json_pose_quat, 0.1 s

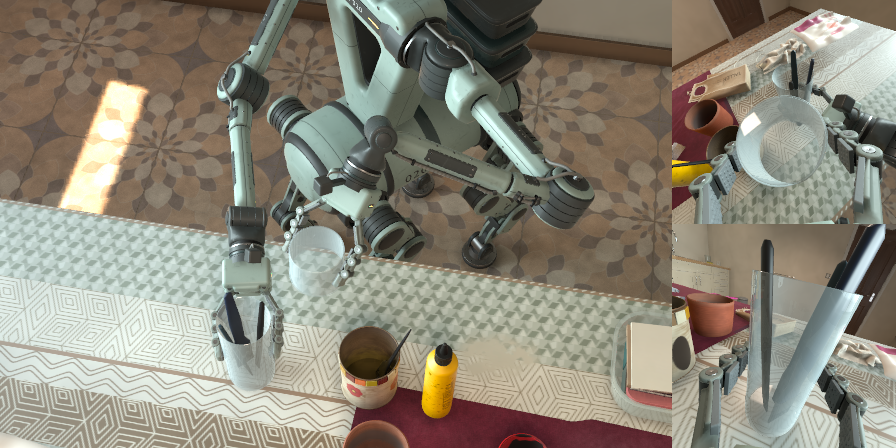R 656 435 92, 52 84 -18, 85 -53 0, 83. L 504 419 217, 69 21 -69, 30 -95 0, 95. Camera 977 1237 1781, -29 -46 -84, -83 56 -2
{"right": {"position": [0.656, 0.435, 0.092], "rotation": [0.312, -0.670, -0.374, -0.561], "gripper": 0.083}, "left": {"position": [0.504, 0.419, 0.217], "rotation": [0.059, -0.910, -0.139, -0.387], "gripper": 0.095}}

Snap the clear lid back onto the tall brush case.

{"right": {"rotation": [0.312, -0.670, -0.373, -0.561], "gripper": 0.074}, "left": {"position": [0.534, 0.421, 0.257], "rotation": [0.060, -0.909, -0.141, -0.389], "gripper": 0.085}}
